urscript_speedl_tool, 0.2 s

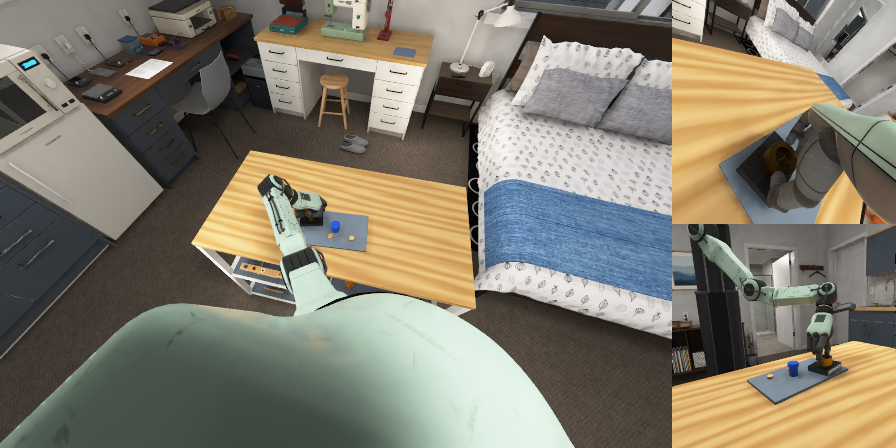R -101 832 576, 1 100 -1, 96 0 28, 32, tips 21 21 133, 21 92 136, 8 52 88, -13 48 79. Camera 884, 1 85 53, 100 -1 0

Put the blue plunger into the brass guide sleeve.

speedl(in_tool([-0.016, 0.012, -0.094, 0.00, -0.01, -0.04]), a=5)
rq_move(189)
set_thumb([-0.002, 0.007, 0.008])
set_index([0.000, -0.005, 0.002])
set_middle([0.000, 0.000, 0.000])
set_ring([0.000, 0.000, 0.000])
